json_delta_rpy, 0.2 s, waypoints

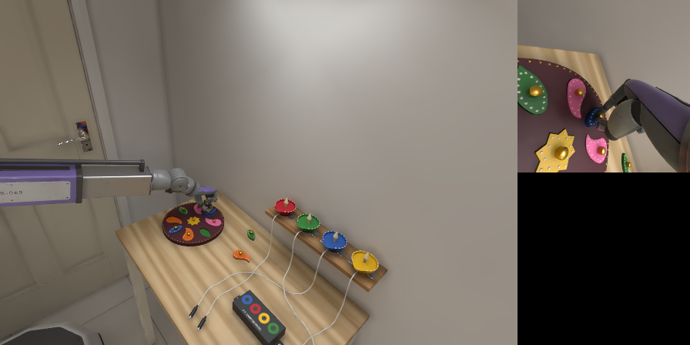R 808 -123 40, 15 -34 -93, 91 40 0, 0, tips 15 39 121, 16 61 122, 7 33 70, -8 29 64, -17 31 57. Base. Camera 293 -934 825, 59 61 -53, 75 -66 8

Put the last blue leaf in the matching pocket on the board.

{"arm": {"position": {"x": -0.3, "y": -0.6, "z": -3.0}, "thumb": {"thumb_x": 1.9, "thumb_y": 12.9, "thumb_z": -5.1}, "index": {"index_x": 1.8, "index_y": -12.4, "index_z": -3.4}, "middle": {"middle_x": -0.1, "middle_y": -0.4, "middle_z": 0.4}, "ring": {"ring_x": -0.2, "ring_y": 0.2, "ring_z": -1.0}, "little": {"little_x": 0.5, "little_y": 0.1, "little_z": 0.6}}}
